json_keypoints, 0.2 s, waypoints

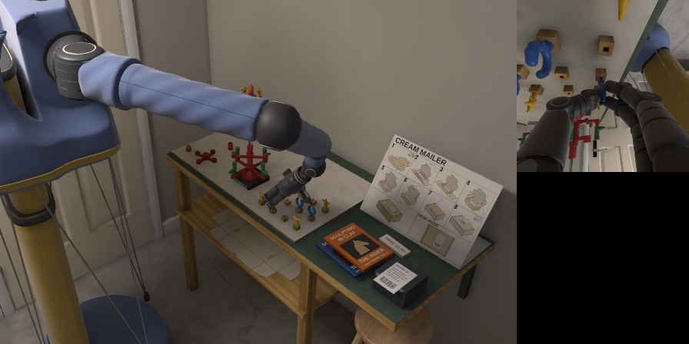R 633 -326 70, -23 55 -80, -96 -25 10, 0, tips 0 -7 176, 15 11 178, -15 11 177. Base. Camera -224 -1682 1300, 42 71 -57, 86 -51 -1
{"arm": {"points": [660.6, -391.7, 166.6, 642.5, -323.0, 69.4, 623.3, -328.1, 71.4], "thumb": [0.0, -7.3, 175.7], "index": [15.2, 10.9, 177.9], "middle": [-15.2, 11.2, 177.5]}, "base": [0.0, 0.0, 0.000]}

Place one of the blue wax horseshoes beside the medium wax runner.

{"arm": {"points": [678.9, -391.3, 183.2, 660.2, -322.6, 86.1, 641.0, -327.8, 88.2], "thumb": [0.0, 1.8, 171.7], "index": [15.2, 2.1, 174.3], "middle": [-15.2, 3.3, 174.3]}, "base": [0.1, 0.0, 0.001]}
